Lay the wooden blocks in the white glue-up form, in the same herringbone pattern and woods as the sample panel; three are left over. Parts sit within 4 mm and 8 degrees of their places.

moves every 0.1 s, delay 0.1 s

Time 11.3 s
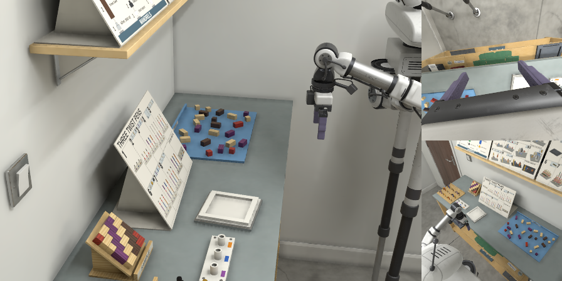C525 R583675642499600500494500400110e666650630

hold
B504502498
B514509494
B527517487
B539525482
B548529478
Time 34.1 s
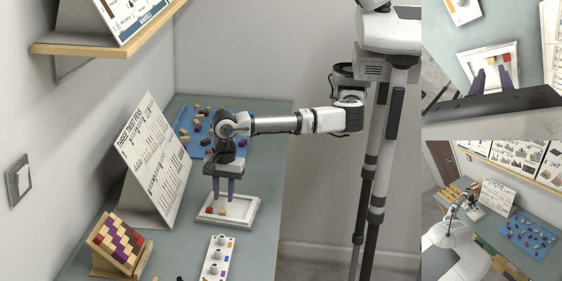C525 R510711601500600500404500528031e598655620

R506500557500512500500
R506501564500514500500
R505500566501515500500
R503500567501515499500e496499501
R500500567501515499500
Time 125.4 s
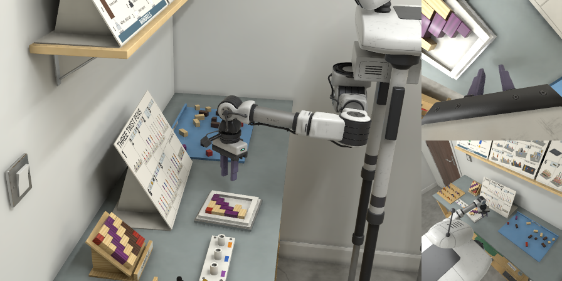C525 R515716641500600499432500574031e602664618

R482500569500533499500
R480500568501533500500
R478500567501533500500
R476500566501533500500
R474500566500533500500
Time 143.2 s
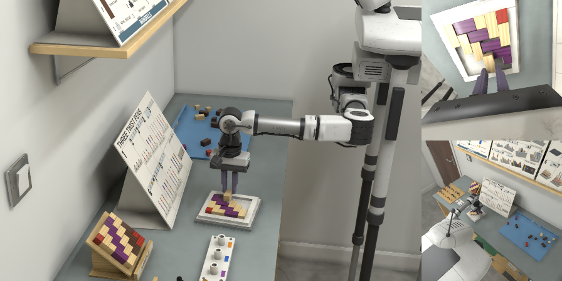C525 R515717620500600500404500527018e605663618

hold
hold
hold
hold
R501503500
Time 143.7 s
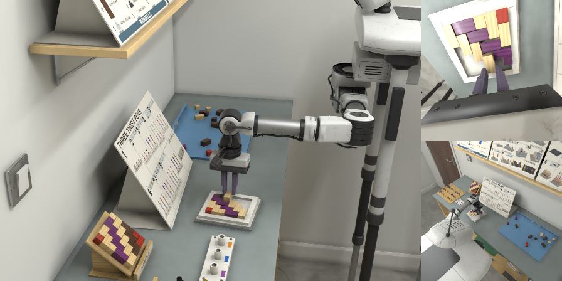C525 R515718620500600500404500526018e605664618

R502507499
R501508497
R499507495
R499506496
R500506498
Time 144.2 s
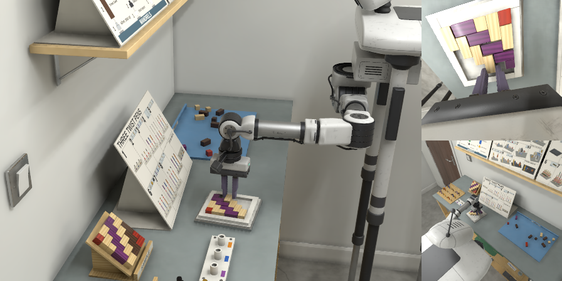C525 R515721619500600500404500527018e605665617

hold
hold
R500501500500500500510
hold
hold
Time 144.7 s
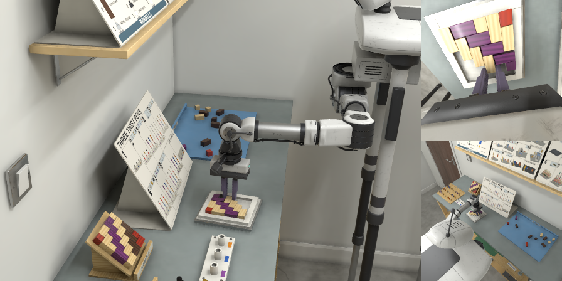C525 R515722619500600500404500527018e605666617

hold
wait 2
R499492500
R499485501500500500495
R499483506500501500500
R499488515500503500500
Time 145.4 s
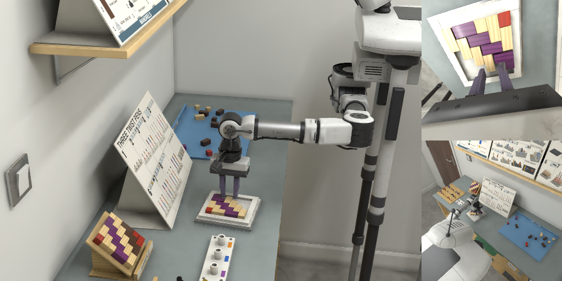C525 R515719619500600500404500527028e605664617

R495493534500507500500
R492498551500510500500
R491500563500512500500
R491501567500512500500
R491500569500512500500e472500507
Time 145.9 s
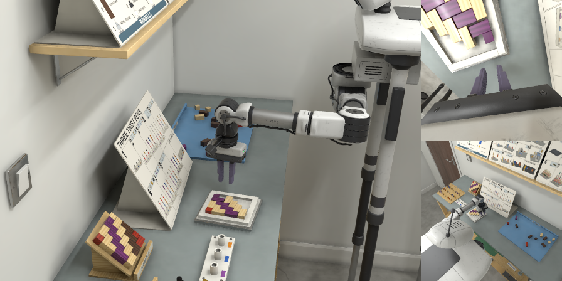C525 R512716638500600500408500539023e601662619

R491500569501513499500e466500510
R491500569501513499500e464501512
R490501568500513500500
R490500569500512500500
R490500568501512500500
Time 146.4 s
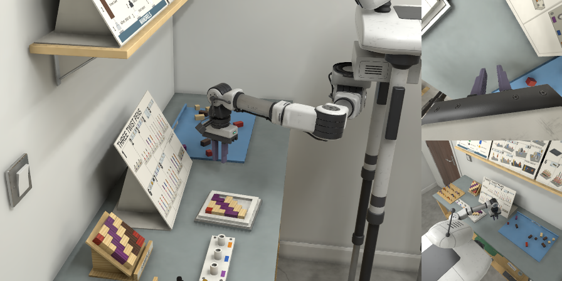C525 R508716673500600500419500558023e583661624

R491500568501513500500
R491500568500513500500
R490500569500513500500
R490500569500513501500
R490500568501512501500
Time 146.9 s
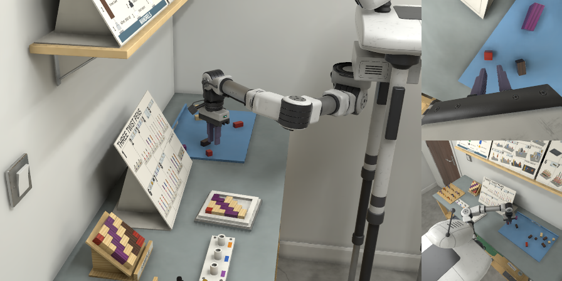C525 R503716708501600499434501575023e561659639

R490500568501512500500e461503546
R490500568500513500500e463505550
R490500569500513500500
R490500569500513501500
R491500568501512501500
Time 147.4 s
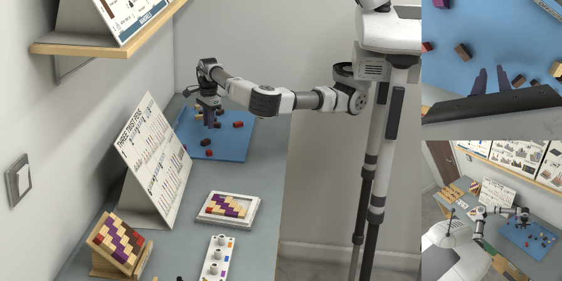C525 R498716743501600499452501588023e541660664

R491501566501512501500
R491502562500511500500
R492502551500510500500
R494501539501508501500
R496500522
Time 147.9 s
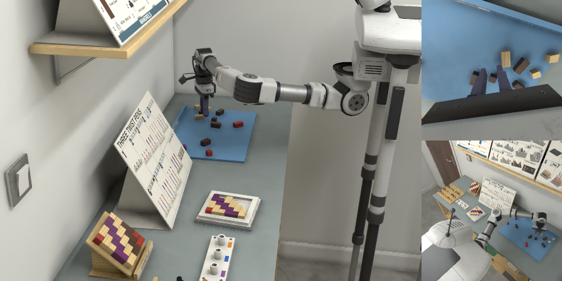C525 R494717776501600499471501596023e531661694

R498500511500502501500
hold
R499500501
hold
hold
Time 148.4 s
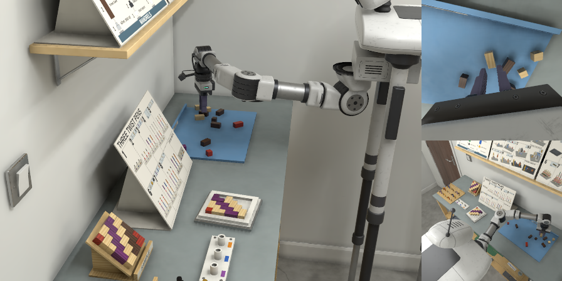C525 R493717782500600500476500597023e530661700

hold
R501505500
R501509499
R501513499
R500514500
R500511500
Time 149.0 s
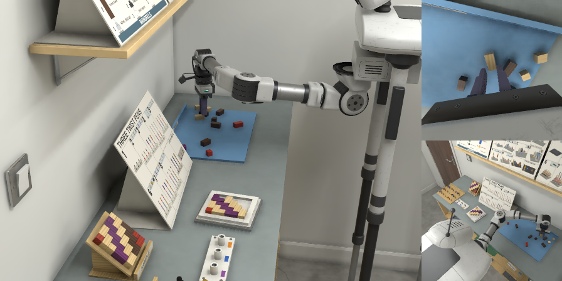C525 R493720782500600500476500597023e530663700

R500507500
hold
hold
R500500500500500500477
hold
hold
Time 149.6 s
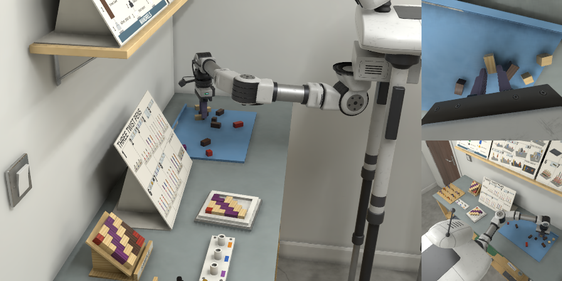C525 R493723782500600500476500597023e530664700

hold
hold
hold
R500488500
R500477499
R501473494500499500500
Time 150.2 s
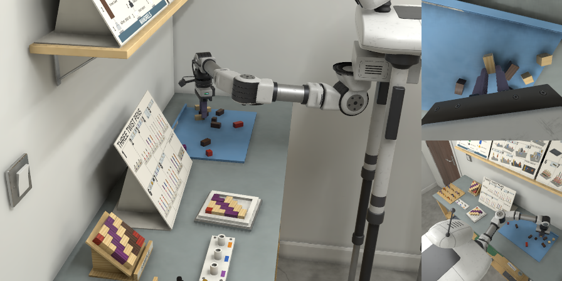C525 R493722782500600500476500597018e530664700

R502480485500497500500
R504489465500493499500
R506496446500490499500
R508500433500487499500e515500438
R509500429500486500500e521501435
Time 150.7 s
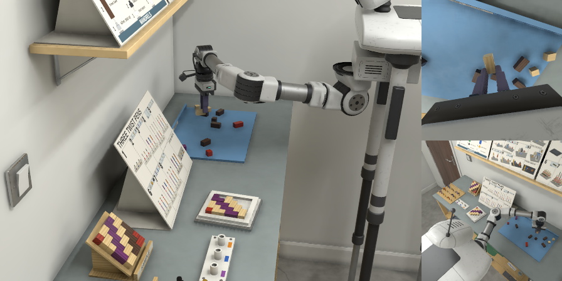C525 R494713769500600500467500595018e533659687

R510501428500486500500e526502436
R509500428500486499500
R509501428500486499500
R509501427499486499500
R509500427499486499500
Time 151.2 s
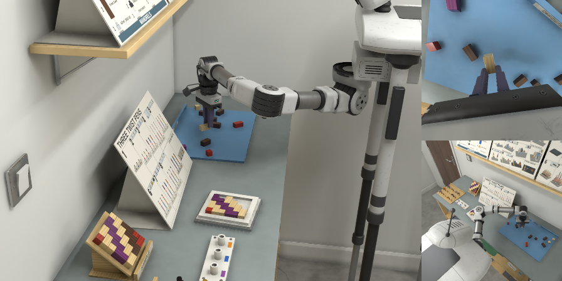C525 R499713733500600501445499584018e546659655

R509500428500486499500
R509500429500486500500e545503459
R509500429500486500500e545504464
R509500428500486500500e546504468
R509500428499486499500e544502473
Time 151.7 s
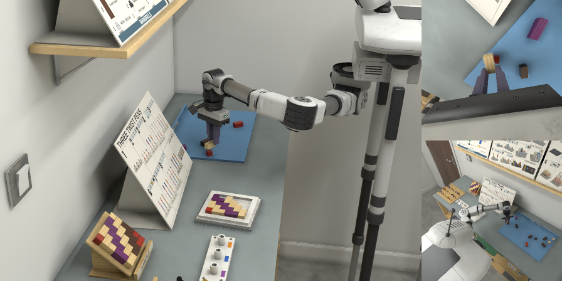C525 R503714696500600501426499568018e569659633

R509500428499486499500
R508500429499486500500
R508501428500486500500
R508502429500486500500
R508503431500487500500
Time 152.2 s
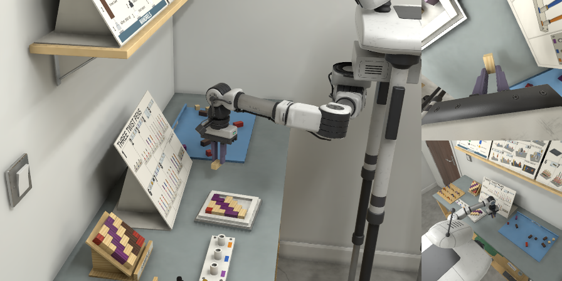C525 R508714659500600500412500547018e590660622

R508504435499488500500
R507503446499490500500
R505503459499492500500
R503502476499495500500
R501501488
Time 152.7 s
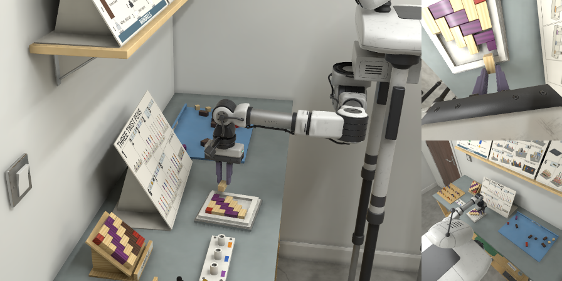C525 R511715629500600500404500529018e601661619

R500500496500499500500
hold
hold
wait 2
R501501500
R501502500e502506499
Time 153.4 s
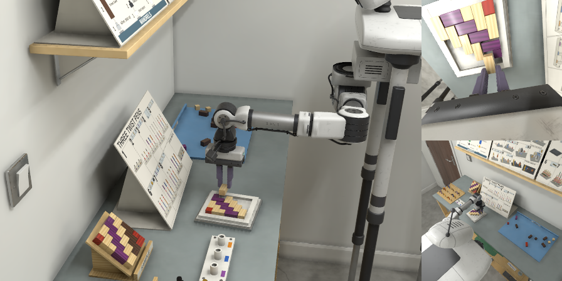C525 R511715626500600500404500527018e601662618

R501505500e501507499
R500508500
R501508499
R501506498
R500503496
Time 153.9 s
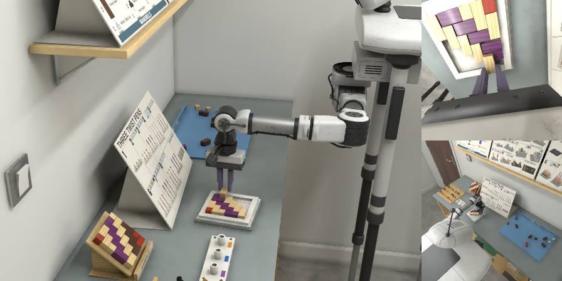C525 R512718625500600500404500527018e602664618

R499502496
R499505497
R499508499
R500508500
R500506500
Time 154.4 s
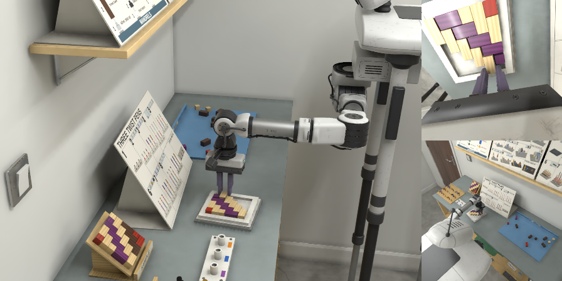C525 R512721624500600500404500527018e602665618

hold
hold
R500501500500500500510
hold
hold
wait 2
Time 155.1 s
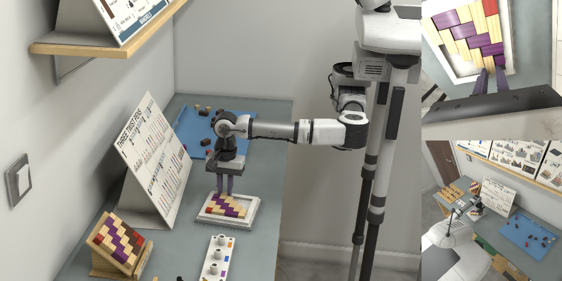C525 R512722624500600500404500527025e602666618

hold
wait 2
R500492500
R500485501500500500503
R500483506500501500500
R499488515500502500500
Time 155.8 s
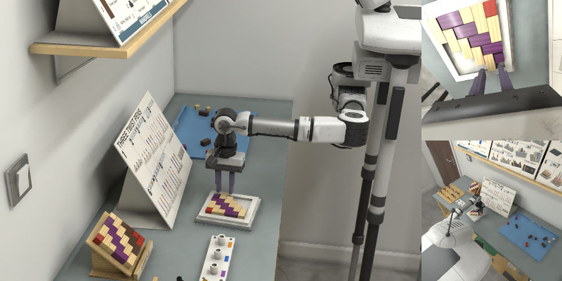C525 R512718624500600500404500527028e602664618

R497494534500504500500
R495498552500506500500
R495500563500508500500
R495500567500508500500
R495500569500508500500
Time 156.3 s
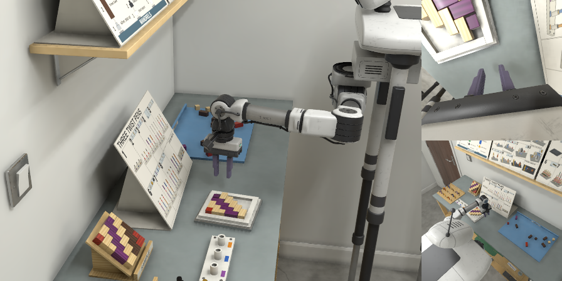C525 R510716647500600500407500536031e597662619

R494500569501508500500
R494500569501509500500e464501514
R495500569500509500500e460501518
R495500569500508500500
R495500568500508500500
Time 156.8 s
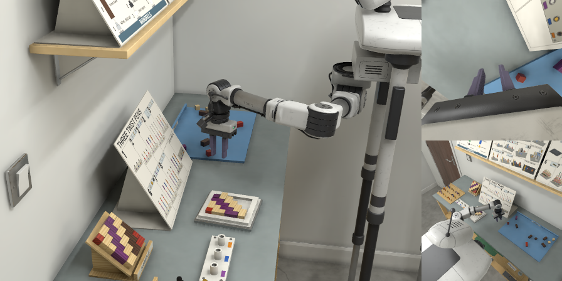C525 R507716682500600499413500549031e580661626

R494500568501509500500
R494500569501509500500
R494500569500508500500
R494500569500508500500
R494500568500508500500
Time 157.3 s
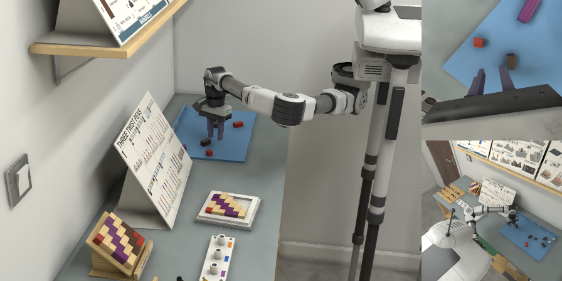C525 R505716718500600499421501562031e558659642

R495500568501508500500e463504547
R495500569501508501500
R494500569501509501500
R494500569500509501500
R494500569500508500500
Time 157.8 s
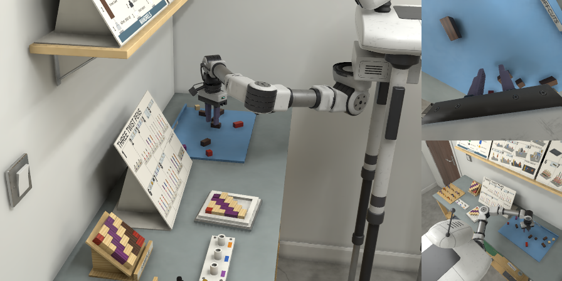C525 R502716753500600500432500573031e539659667

R494500569500508500500
R494501568501508501500
R494501566501508501500
R494502562501508501500
R495502552500507501500
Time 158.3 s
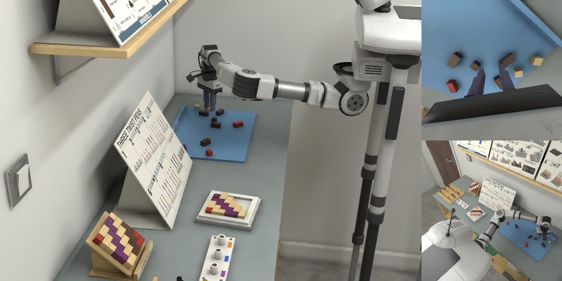C525 R500716784501600500441500581031e531660700

R496502539500505501500
R497500523
R498500511
hold
R500500501
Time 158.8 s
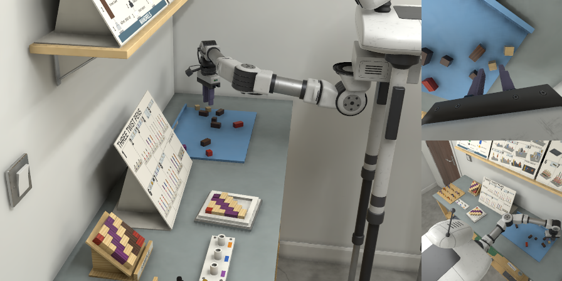C525 R498717802500600500447500585031e531661718

hold
R500500500500501500500
hold
hold
R500503500
R500507500
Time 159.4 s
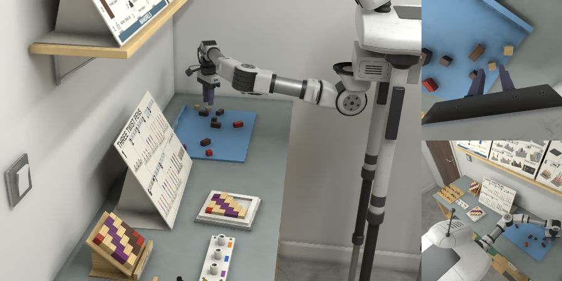C525 R498717802500600500448500585031e531661718

R500511500
R500512500
R500509500
R500505500
hold
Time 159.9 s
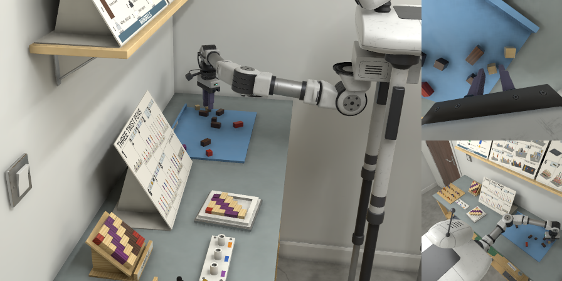C525 R498722802500600500448500585031e531663718

hold
R500500500500499500469
hold
hold
hold
hold
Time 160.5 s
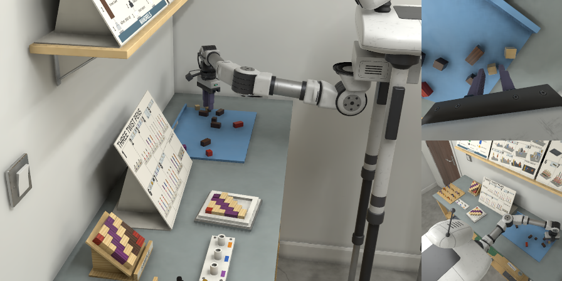C525 R498722802500600500447500585026e531663718

hold
hold
hold
R500488500
R500476499
R501473494500501500500
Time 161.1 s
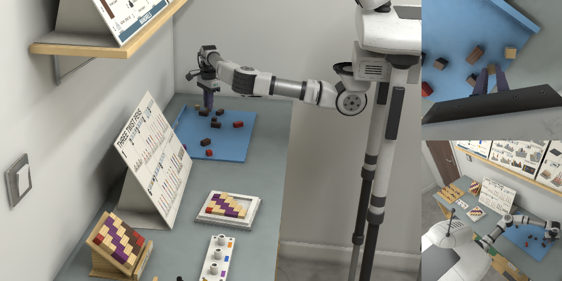C525 R498721802500600500447500585018e531663718

R501481485500502500500
R502490467500505500500
R502496449500507499500e499499447
R503499436500508499500e502501436
R503500432500509499500e506503435
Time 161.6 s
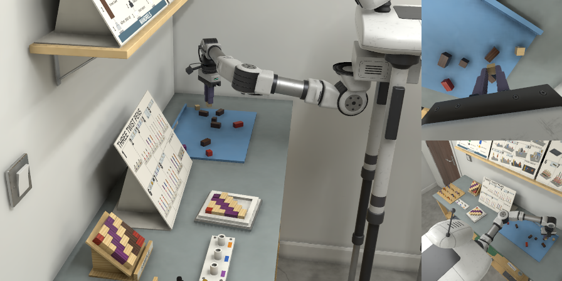C525 R499712790499600500453500588018e531658705

R504501431500509499500
R504501431500509499500
R504501430499509499500
R504501430499510499500
R504500431500509499500
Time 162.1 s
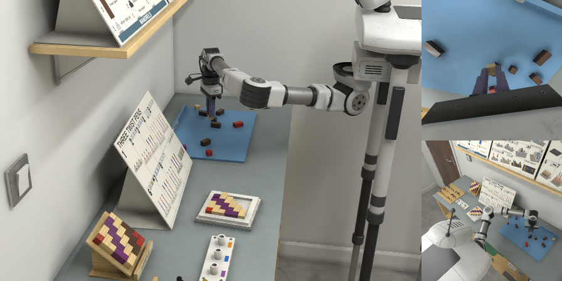C525 R500712755500600500467500594018e537659673

R504500431500509499500
R504500431500509499500e534508450
R503501432500509500500
R503500432500509500500
R503500432499509500500
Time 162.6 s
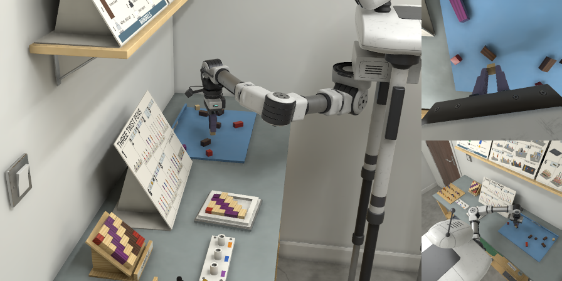C525 R502712723500600501482499598018e554661646

R504500431499509499500
R504500431500509499500
R503500432500509499500
R503500432500509500500
R503500432500509500500e535507481
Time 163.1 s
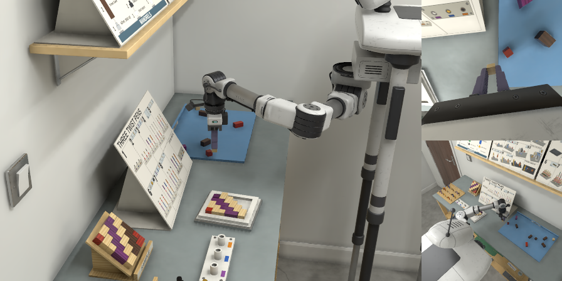C525 R504712685500600500499500600018e574663629

R503500431500509500500e533507484
R503501432500509500500e530506487
R504502432499509500500
R504502434499509500500
R503504438499509500500
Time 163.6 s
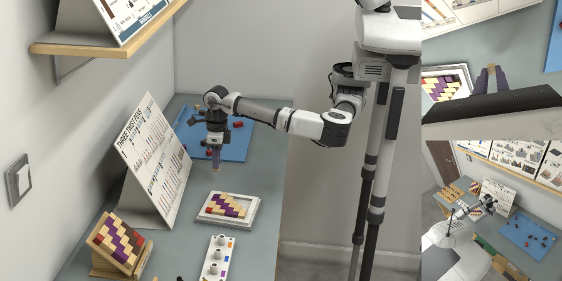C525 R505712650500600501515499599018e590666621

R502504449500507500500
R502503461500505500500
R501502477
R500501488499502500500
hold
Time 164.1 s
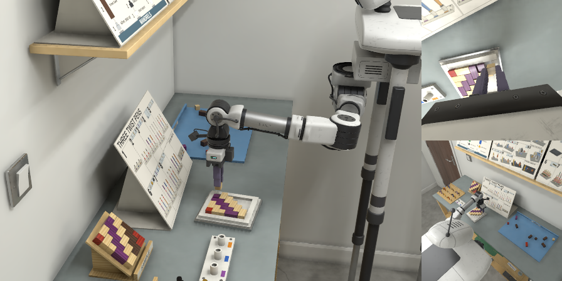C525 R507714627500600500526499597018e596667619

R500500499
hold
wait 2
R500501500
R500502500
R500505500
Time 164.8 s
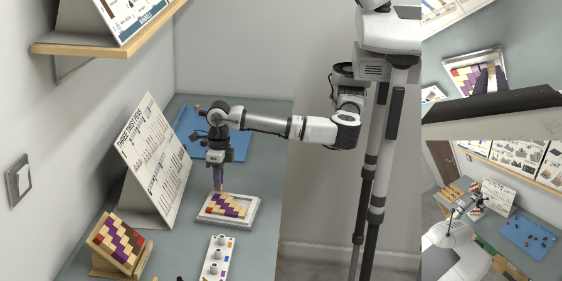C525 R507714625500600500527500596018e596667619

R500508500
R500508499
R500506498
R499503497
R499502497
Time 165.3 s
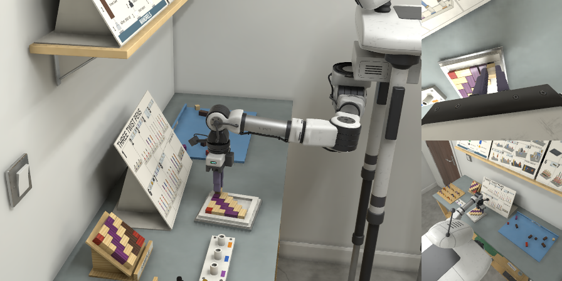C525 R507718625501600500527500596018e596668619

R499504498
R500507500
R500506500
R500504500
R500502500
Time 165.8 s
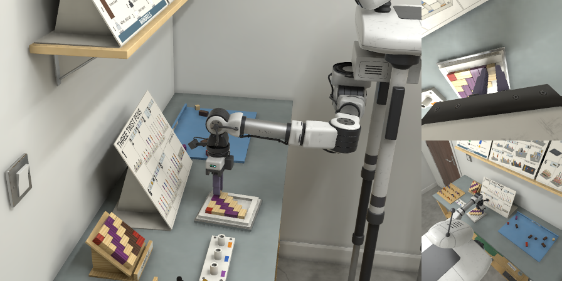C525 R506720624500600500527500596018e596669619

hold
hold
R500500500500500500510
R500500500500500500507
hold
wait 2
